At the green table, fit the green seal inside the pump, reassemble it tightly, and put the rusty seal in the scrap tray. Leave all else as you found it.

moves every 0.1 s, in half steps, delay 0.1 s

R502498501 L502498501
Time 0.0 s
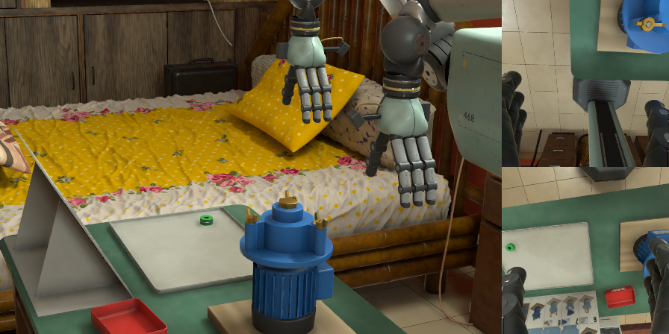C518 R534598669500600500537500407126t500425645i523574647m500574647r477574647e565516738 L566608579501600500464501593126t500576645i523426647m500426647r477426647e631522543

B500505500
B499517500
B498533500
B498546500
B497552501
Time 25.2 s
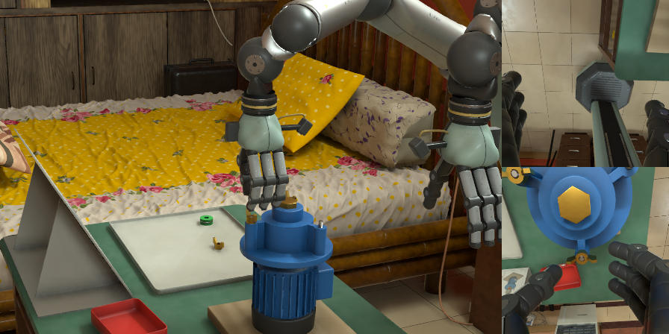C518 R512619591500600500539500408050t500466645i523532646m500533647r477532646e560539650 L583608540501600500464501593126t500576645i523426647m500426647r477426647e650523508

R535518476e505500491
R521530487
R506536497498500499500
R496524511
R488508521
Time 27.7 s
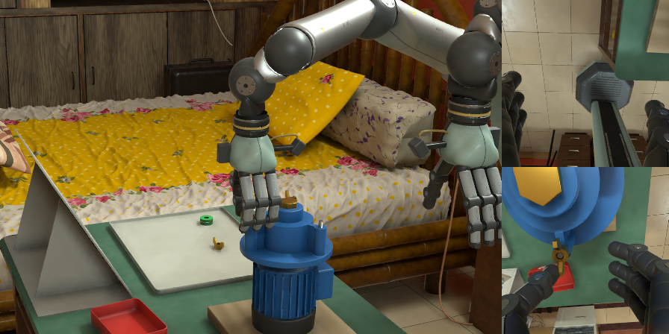C518 R507626585501600500539500408053t500463646i523532646m500533647r477532646e561546640 L583608540501600500464501593126t500576645i523426647m500426647r477426647e650523508

R544498479t500502499
R550498501t500504499e494476531
R545498522t500505499
R528496532t500504500
R511498534t500502500
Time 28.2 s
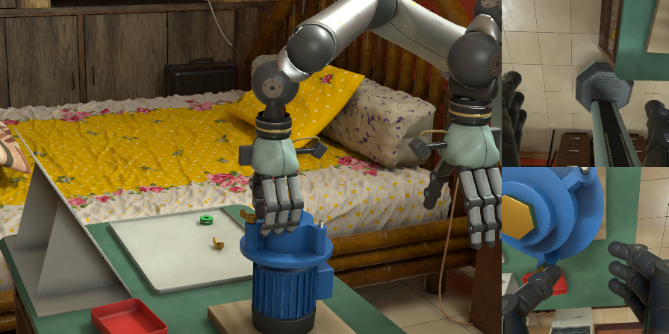C518 R517626583500600500540500408050t500466645i523532646m500533647r477532646e561542643 L584608540501600500464500593126t500576645i523426647m500426647r477426647e650523508

R500500528
hold
R500500507500500500500t500497500
hold
Rt500496501
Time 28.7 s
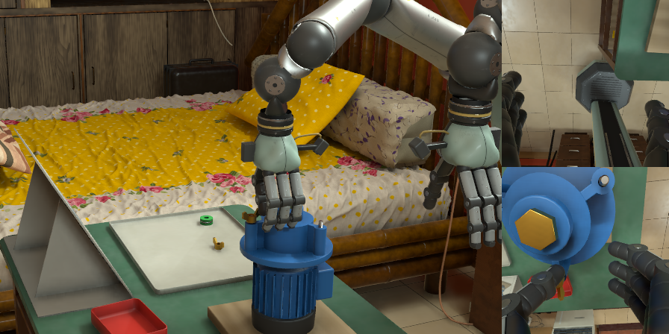C518 R517626587500600500540500408047t500468644i523532646m500533647r477532646e559541649 L584608540501600500464500593126t500576645i523426647m500426647r477426647e650523508

R500500507t500495501
R495500513
R489498519t500495501
R479498520
R472498516t500495501
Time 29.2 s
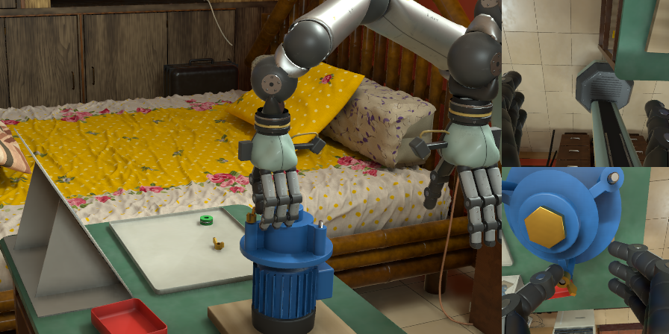C518 R516626589500600500539500408049t500467645i523532646m500533647r477532646e559541650 L584608540501600500464500593126t500576645i523426647m500426647r477426647e650523508

R466500503
R466498487t500496500
R476498470
R492498458
R515496458t500501499
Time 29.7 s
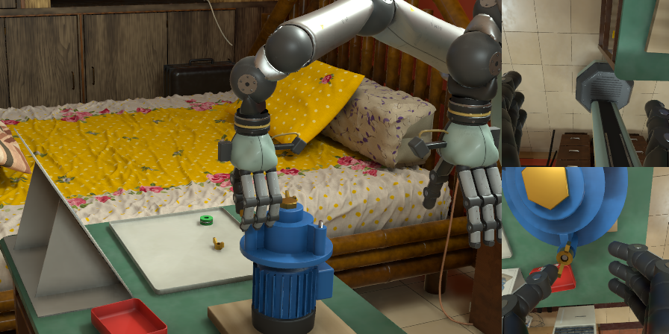C518 R508626586501600500539500408055t500461645i523532646m500533647r477532646e560545642 L583608540501600500464501593126t500576645i523426647m500426647r477426647e650523508

R536498470t500503499
R546498492t500505499
R549498515t500507500
R536498537t500506500
R518498549t500504500
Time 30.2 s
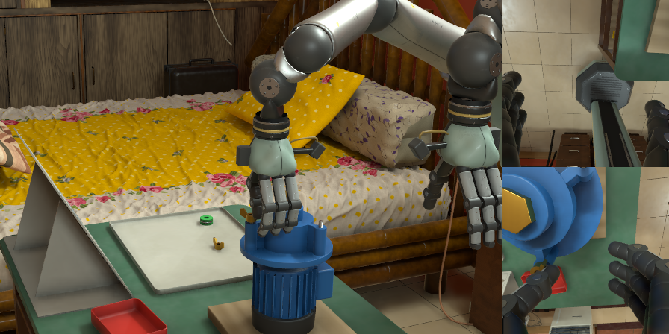C518 R516625582500600500540500408051t500464645i523532646m500533647r477532646e561543642 L583608540501600500464500593126t500576645i523426647m500426647r477426647e650523508

R491500548t500502500
R469500538
R458500517t500497501
R455500495t500495501
R467500474t500493501
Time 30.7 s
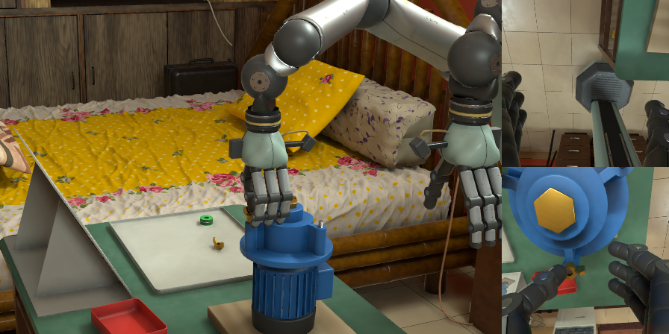C518 R511625589501600500539500408044t500471644i523532646m500533647r477532646e558543649 L584608540501600500464500593126t500576645i523426647m500426647r477426647e650523508

R484498460t500492501
R511500458t500496500
R535498467
R547498490t500502500
R550498510t500504500e489476542
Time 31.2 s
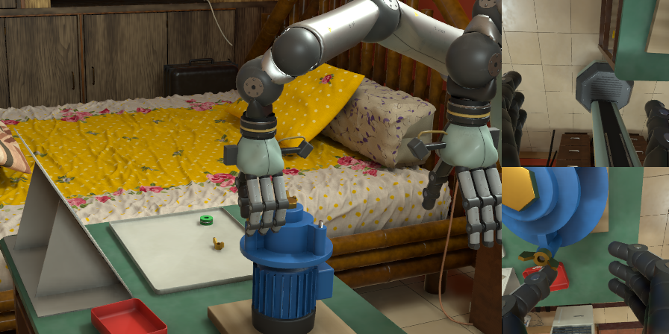C518 R511625580500600500540500408056t500460645i523532646m500533647r477532646e562547637 L583608540501600500464500593126t500576645i523426647m500426647r477426647e650523508

R537498535t500504500e487472555
R518496549t500503500e490474554
R491498548t500501500
R469500538
R462500517
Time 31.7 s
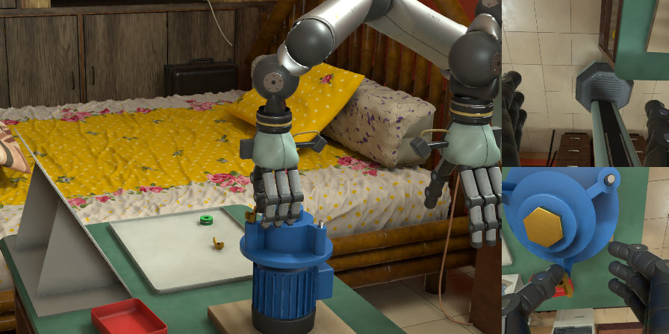C518 R516625589500600500540500408047t500468645i523532646m500533647r477532646e559540650 L584607540501600500464500593126t500576645i523426647m500426647r477426647e650523508

R464500502t500496500
R474498489
R485498487499502502500t500498500
R496500500499512502500
R503504515500524500500
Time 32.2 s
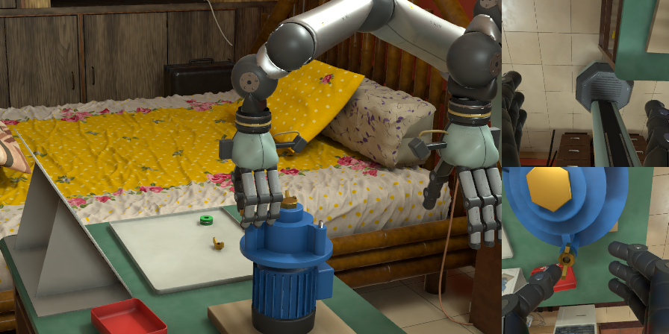C518 R508625587500600500538500407050t500465645i523532646m500533647r477532646e560543644 L583608540501600500464500593126t500576645i523426647m500426647r477426647e650523508

R507506525500532500500
R506508526500534500500
R505506524500532500500
R507506520500528500500
R506502513499516502500
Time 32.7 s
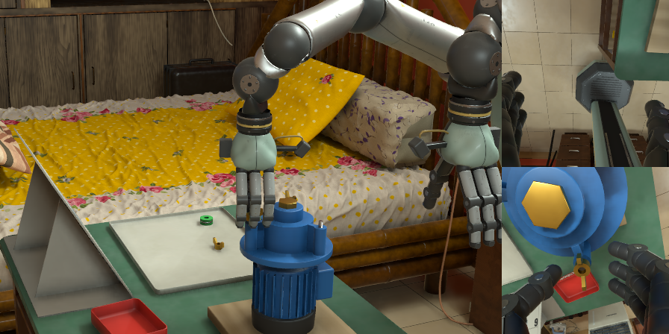C518 R509627593500600500509500400050t500465645i523532646m500533647r477532646e557545650 L583608540501600500464500593126t500576645i523426647m500426647r477426647e650523508

R503500506
hold
hold
R501498503500492500500t500501500i500499500m500498500r500499500
R501498503501484498500t500505500i500495500m500494500r500495500
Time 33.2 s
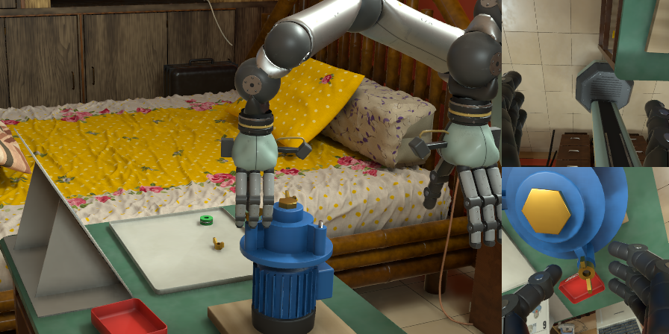C518 R509627593499600500506500400050t500465645i523532646m500533647r477532646e556545652 L583608540501600500464500593126t500576645i523426647m500426647r477426647e650523508

R499498502500482500500t500508500i500492500m500491500r500492500
R499498502500484500500t500511500i500489500m500489499r500489500
R501498503500488500500t500512500i500489500m500489500r500489500
Rt500512500i500489500m500488500r500489500
Rt500512500i500489500m500489500r500489500
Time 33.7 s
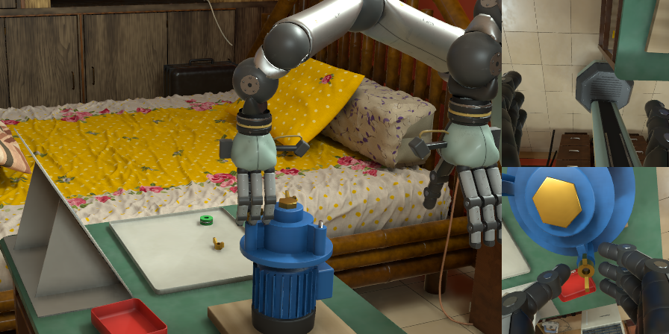C518 R508627593500600500519500402027t500476645i523521646m500520647r477521646e556544651 L583608540501600500464500593126t500576645i523426647m500426647r477426647e650523508

Rt500502500i500499500m500499500r500499500
Rt500507497i500497499m500497498r500497499
Rt500512494i500495497m500493496r500495497
Rt500517492i500492497m500490496r500492497
Rt500514494
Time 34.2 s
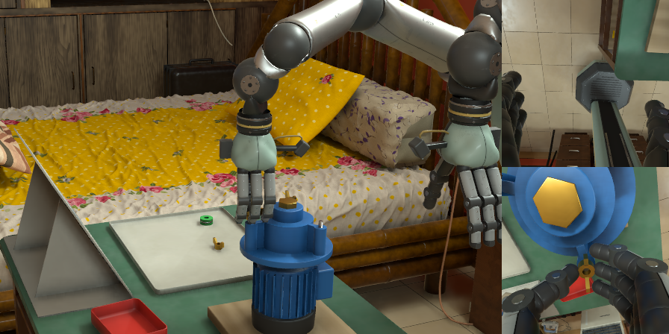C518 R508627593500600500519500402013t500485643i523512645m500516646r477512645e556544651 L583608540501600500464500593126t500576645i523426647m500426647r477426647e650523508

Ri500495499m500487496r500496499
R503498502m500486496r500496499
R503496502t500507498i500498500m500489497r500499501
R503494502
R503492502
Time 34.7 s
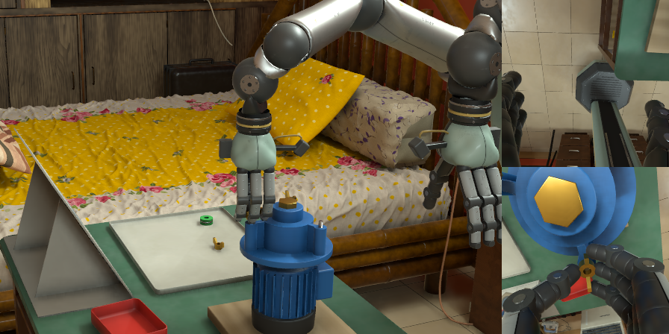C518 R508627593500600500519500402013t500486643i523510645m500516647r477509645e556544651 L583608540501600500464500593126t500576645i523426647m500426647r477426647e650523508

R503490502t500510497i500497499m500489496r500498499
R502486504
R502482504
R502482504
R502486504i500496499m500488496r500497499
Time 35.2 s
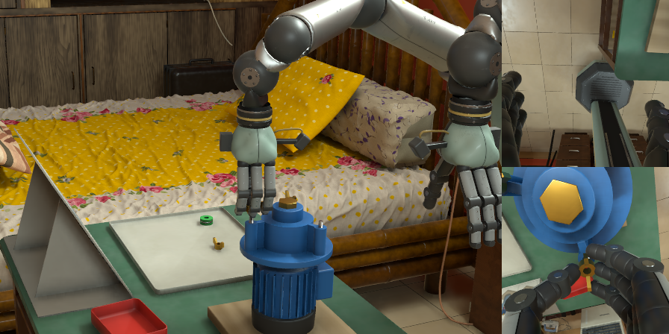C518 R509624593500600500519500402012t500486644i523510645m500516647r477509645e557543651 L583608540501600500464500593126t500576645i523426647m500426647r477426647e650523508

R501492503
hold
hold
hold
R504478505e513484494
R501462510e520470493
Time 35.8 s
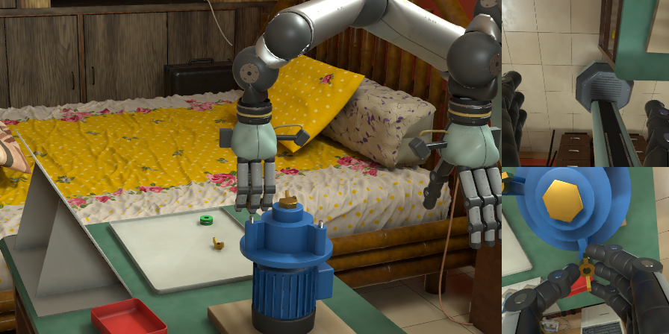C518 R508623593500600500519500402012t500486644i523509645m500516647r477509645e558542650 L583608540501600500464500593126t500576645i523426647m500426647r477426647e650523508

R499462530500494500500e514470512
R498480552500486500500
R491492580498480499500
R487500603498476499500
R487514615501472498500
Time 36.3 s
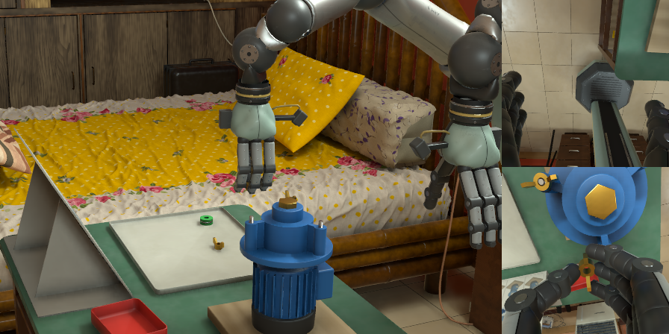C518 R507616604500600500528500404012t500486644i523509645m500516647r477509645e559534660 L584608540501600500464500593126t500576645i523426647m500426647r477426647e650523508

R490530614501468498500
R491550603500468500500t500512495i500495498m500487496r500496498
R491568596500468500500t500510496i500496498m500488496r500497498e480536579
R491580592501468498500e476554574
R491584587501470498500r500498499e477562568
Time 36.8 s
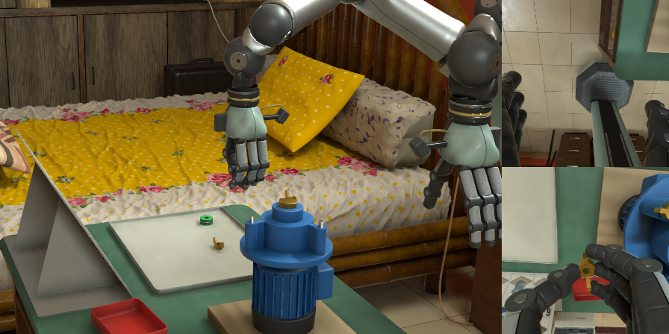C518 R503627632500600500554500416012t500486644i523509645m500516647r477508644e556536685 L584608540501600500464500593126t500576645i523426647m500426647r477426647e650523508

R492586586502470501500e482562563
R493584584502470501500e487564562
R493582584500470500500i500496498r500497499e489570558
R492584586500468500500e495568557
R493584584500470500500e499564550
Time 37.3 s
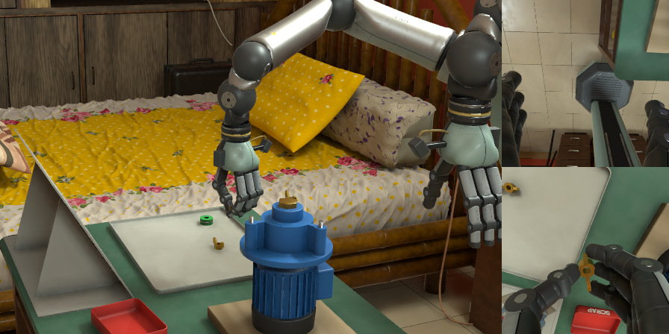C518 R500650656500600500576500435012t500486644i523509645m500516647r477508644e552554704 L583608540501600500464500593126t500576645i523426647m500426647r477426647e650523508

R494584582500470500500e502564545
R493586579500470500500e503568539
R492582569500474500500e504564530
R498574552502482501500
R499562530502488501500
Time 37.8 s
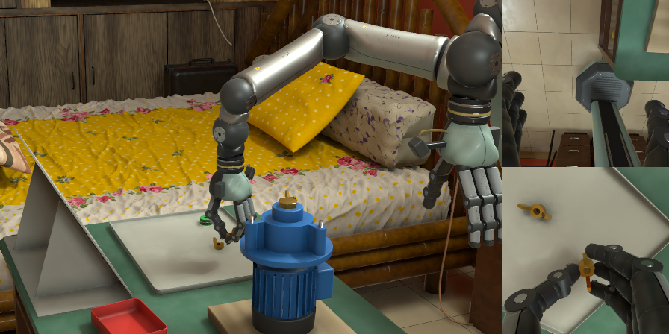C518 R497674677501600499591499458012t500486644i523509645m500516647r477508644e552571716 L583608540501600500464501593126t500576645i523426647m500426647r477426647e650523508

R502546513t500511496i500495498m500487496r500496499
R502532504t500509496i500496498m500488496r500497499
R503514499t500509497
Rm500491498
Rt500512495i500496498m500489496r500497498
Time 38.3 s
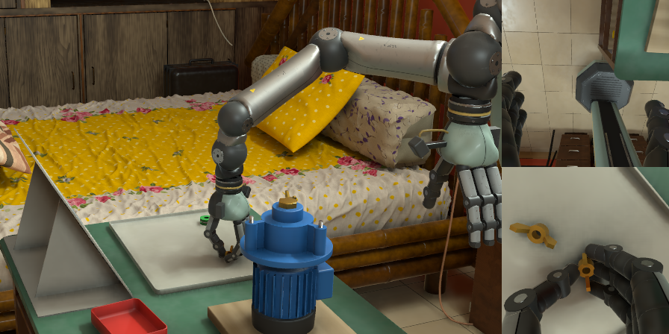C518 R497686682501600500593499463012t500485644i523509644m500515647r477508644e552577716 L583607540501600500464501593126t500576645i523426647m500426647r477426647e650523508

Rt500514494i500495498m500488496r500496498
Rt500511495i500496498m500491497
Rt500504499i500499500m500497500r500499500
Rt500499500i500501500m500501500r500501500
Rt500499500
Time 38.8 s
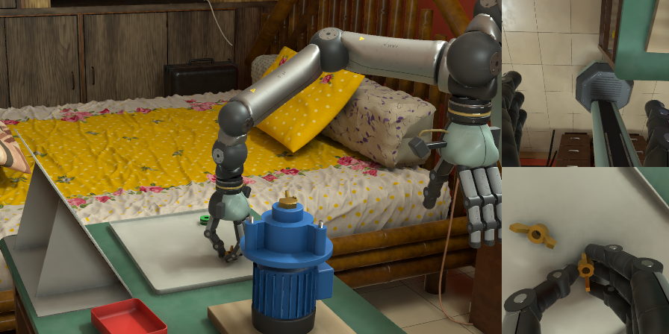C518 R497686682500600500593500463013t500485645i523509645m500515647r477507644e552577716 L583608540501600500464501593126t500576645i523426647m500426647r477426647e650523508

R503504499t500499500i500501500m500501500r500502500
Rt500499500i500501500m500501500r500502500
R503502499t500496500i500503500m500504500r500504500
Rt500492500i500508500m500508500r500509501
Rt500486501i500513502m500513501r500514502
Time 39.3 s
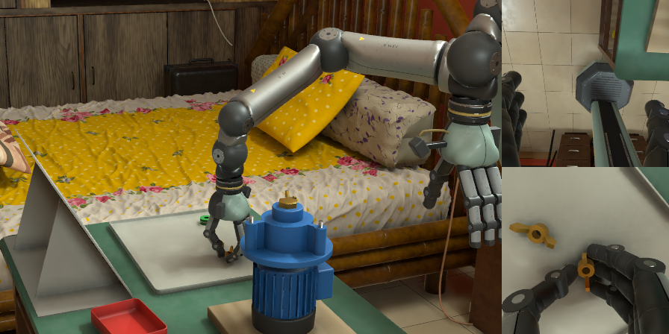C518 R497686681500600500593500463016t500483644i523511645m500517646r477511644e552577716 L583608540501600500464501593126t500576645i523426647m500426647r477426647e650523508

Rt500481501i500515502m500517501r500516502
Rt500478500i500515501m500520500r500515501
R504502500500500500500t500479500i500511501m500519500r500511501
Rt500484499i500508501m500515500
Rt500498500i500506501m500510500r500505501
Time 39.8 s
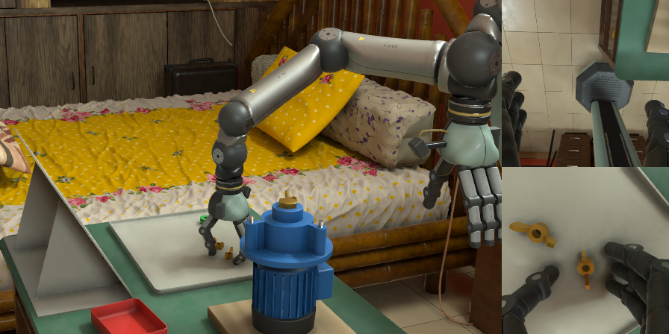C518 R496686681500600500593500463060t500460644i523529646m500537646r477529646e552577716 L583608540501600500464501593126t500576645i523426647m500426647r477426647e650523508

Rt500506500i500506500m500505500r500505500
Rt500509501i500507501m500499501r500506501
Rm500492501r500506501
Ri500505501m500489501
Rm500488500r500505501
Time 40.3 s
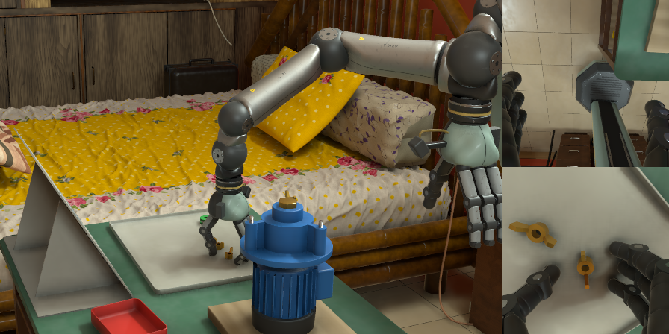C518 R497686681500600500593499463060t500464645i523534647m500541647r477532646e552577716 L583607540501600500464501593126t500576645i523426647m500426647r477426647e650523508

Rm500490500r500505501
R502500501i500501500m500492500r500504501
R504482498m500495500
R507458492i500499500m500498500
R511426476501498503500i500498500m500502500r500499500
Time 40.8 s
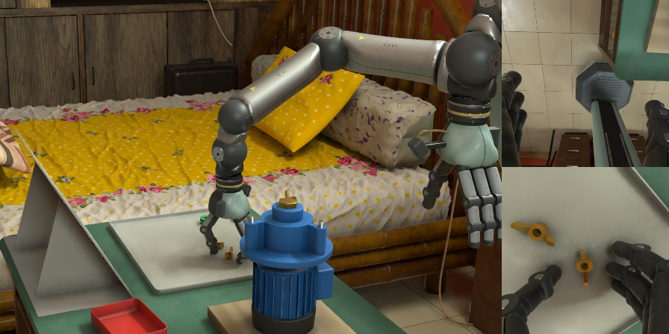C518 R497683681501600500593499463047t500465645i523536647m500529647r477536647e552577716 L583608540501600500464501593126t500576645i523426647m500426647r477426647e650523508

R520408461500494500500i500497500m500504500r500497499
R528400444500492500500
R532400433500492500500e498452480
R534402429501492498500r500499500e495452472
R534402429501492498500e498440467
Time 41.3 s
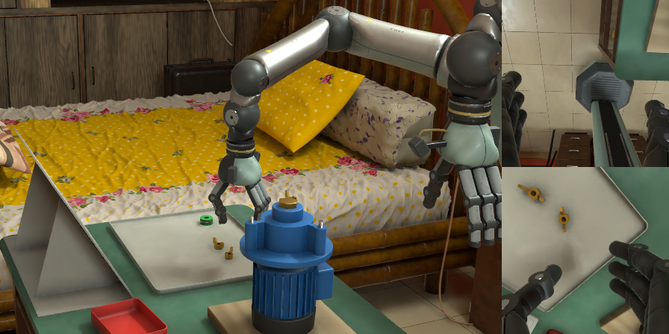C518 R503659668499600500595501469050t500465645i523533647m500533647r477534646e554566717 L583607540501600500464501593126t500576645i523426647m500426647r477426647e650523508

R534402429500492500500e503424458
R534400429500492500500e506422453
R534402429499490497500e511422449
R534402429499490497500e513426445
R535408428500492500500e519426439
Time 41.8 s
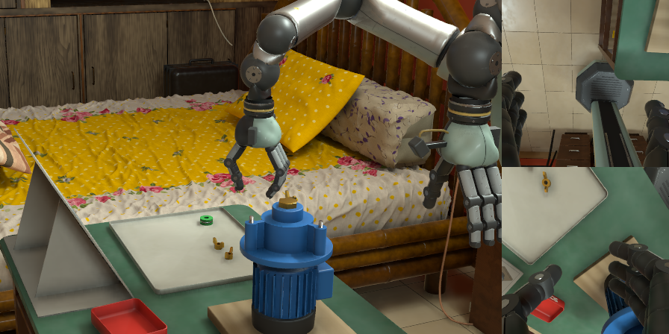C518 R512632649500600500597500477050t500465645i523533647m500533647r477533647e556546708 L583607540501600500464501593126t500576645i523426647m500426647r477426647e650523508

R538416423500492500500e520434438
R542430411500490500500e518446429
R545454406498490499500e515456426
R541476413498492499500e509472432
R533496431500494500500
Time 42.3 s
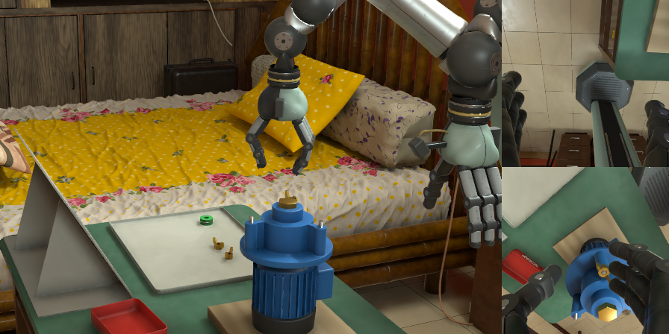C518 R523614626500600500599500486050t500465645i523533647m500533647r477533647e562529691 L583607540501600500464501593126t500576645i523426647m500426647r477426647e650523508

R521518456
R511528481
R505522496
hold
hold
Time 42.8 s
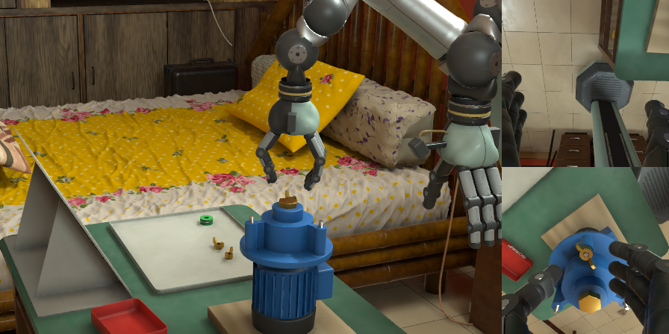C518 R527619617500600500599500488050t500465645i523533647m500533647r477533647e560530683 L583608540501600500464501593126t500576645i523426647m500426647r477426647e650523508

R503498502
hold
hold
R519502504
R538502506
R554502506
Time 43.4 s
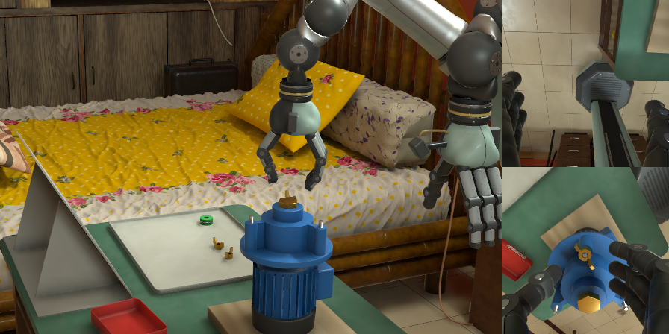C518 R528619617500600500599500488050t500465645i523533647m500533647r477533647e560530684 L583608540501600500464500593126t500576645i523426647m500426647r477426647e650523508

R560504504
R545512505
R529522503
R515530502
R505530503e490512497
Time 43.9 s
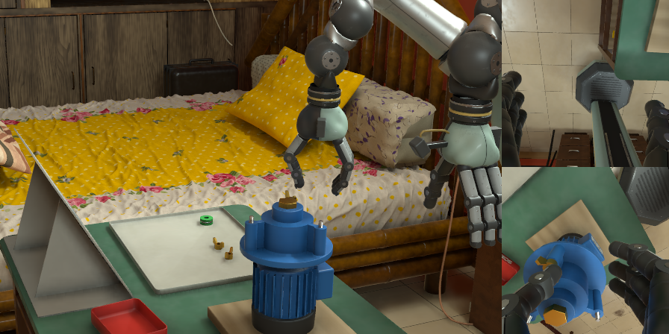C518 R540622619499600500599501488050t500465645i523533647m500533647r477533647e560531688 L584607540501600500464500593126t500576645i523426647m500426647r477426647e650523508

R497518510e495506504
R490506517e498504508
R483500518e499502509
R474498513
R469498501
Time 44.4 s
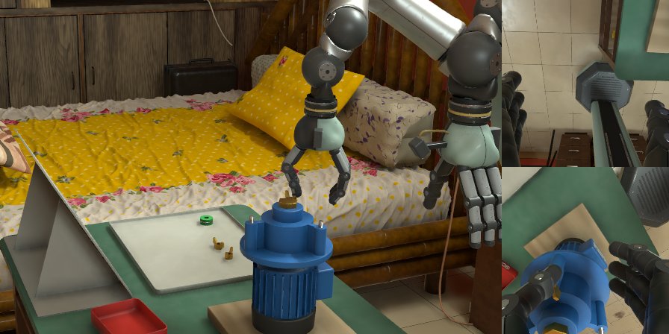C518 R538626621500600500599500488050t500465645i523533647m500533647r477533647e559532690 L584608540501600500464501593126t500576645i523426647m500426647r477426647e650523508

R468498488
R475498472
R489498459
R512498456t500497500
R530498464
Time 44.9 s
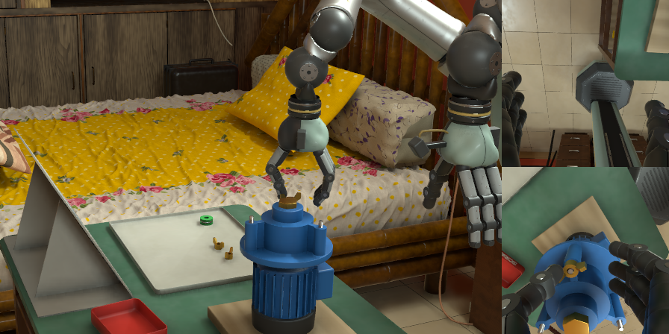C518 R531626617500600500599500487049t500466645i523533647m500533647r477533647e558533684 L583608540501600500464501593126t500576645i523426647m500426647r477426647e650523508

R546498485
R549496507t500502500
R539498529t500504500
R521498544
R497498549t500505499e506498538
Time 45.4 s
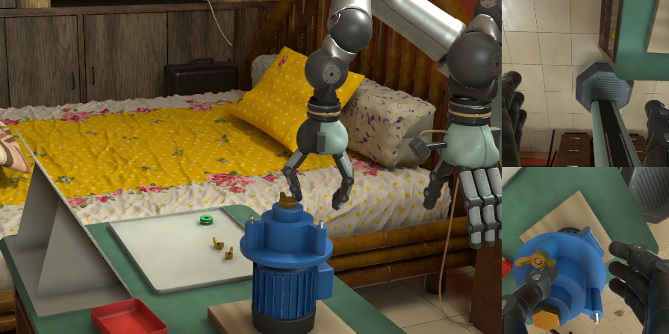C518 R540626614500600500599500488054t500462645i523533647m500533647r477533647e558533684 L584608540501600500464500593126t500576645i523426647m500426647r477426647e650523508

R476498542t500504499
R460500521
R454500499t500499500
R463500476500500500500t500497501
R482500459t500495501
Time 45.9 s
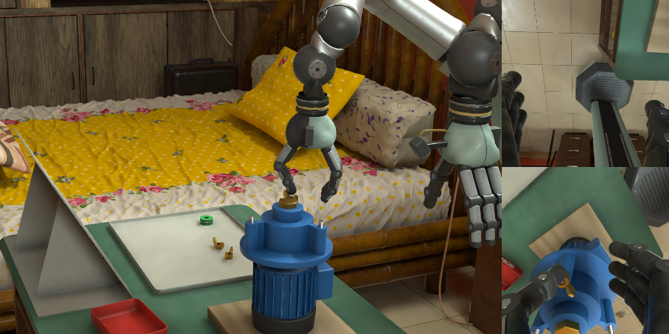C518 R534626621500600500599500488045t500470644i523533647m500533647r477533647e558533689 L584607540501600500464501593126t500576645i523426647m500426647r477426647e650523508

R507498456t500494501
R527496460t500495501
R542498480
R548498500
R540498519t500503500e504494521
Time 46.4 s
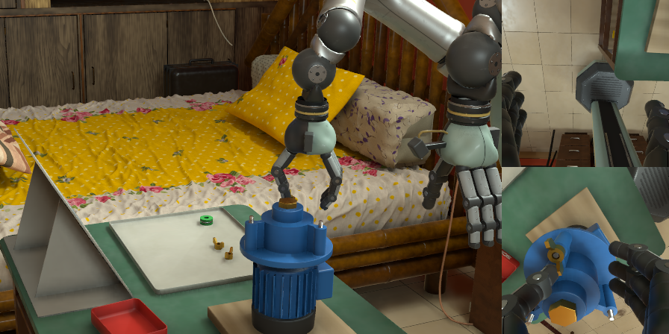C518 R535626612500600500599500488054t500462645i523533647m500533647r477533647e558533681 L583608540501600500464501593126t500576645i523426647m500426647r477426647e650523508

R527498529e506494526
R512498535t500505500
R502498529t500505500
R499500518t500504499
R499500509
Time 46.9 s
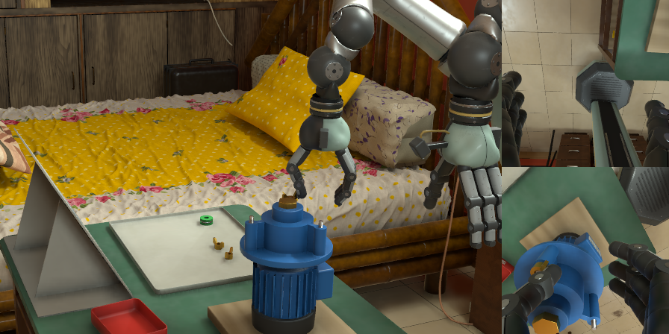C518 R541625618500600500599500488050t500465645i523533647m500533647r477533647e559532688 L584607540501600500464500593126t500576645i523426647m500426647r477426647e650523508

hold
Rt500499500
Rt500498500
R497498510t500497501
R489498519
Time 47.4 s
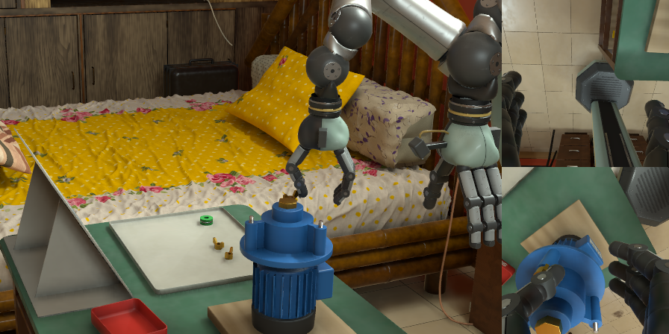C518 R540626619500600500599500488047t500468644i523533647m500533647r477533647e559532688 L583608540501600500464500593126t500576645i523426647m500426647r477426647e650523508

R481500521t500496501
R473500515
R467500502t500496500
R466498487t500495500
R476498470
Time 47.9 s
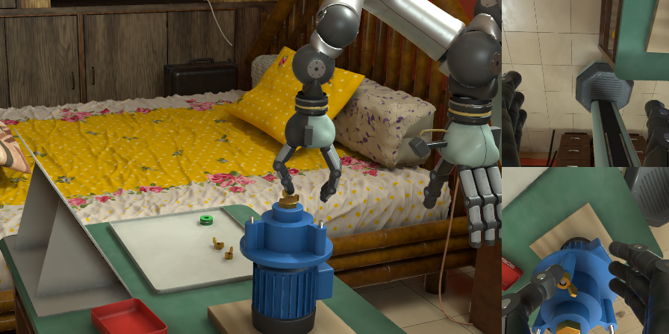C518 R534626621500600500599500488048t500467645i523533647m500533647r477533647e558533690 L584607540501600500464501593126t500576645i523426647m500426647r477426647e650523508

R490498457t500495500
R513498457
R534498464
R546498488e505492496
R547498511t500503500
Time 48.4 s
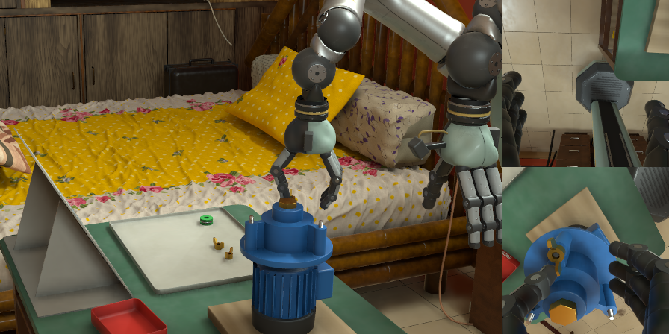C518 R535626612500600500599500488055t500460645i523533647m500533647r477533647e557534681 L583608540501600500464501593126t500576645i523426647m500426647r477426647e650523508

R535498532t500505500
R518498545t500507500
R493498549t500507500
R472500541t500505500
R458500520t500502500
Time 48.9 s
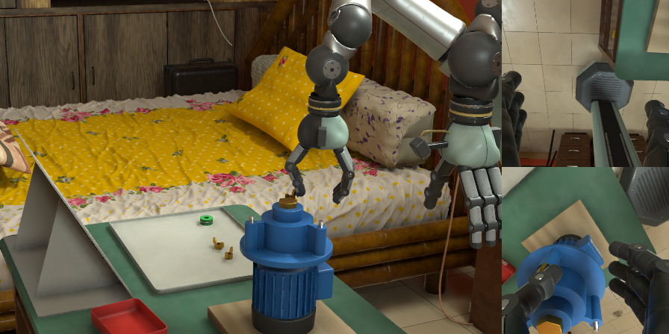C518 R539625620500600500599500489049t500467645i523533647m500533647r477533647e559532689 L584607540501600500464500593126t500576645i523426647m500426647r477426647e650523508

R455500497
R467500474t500497500
R485498459
R509496457t500495501
R531498462t500496501
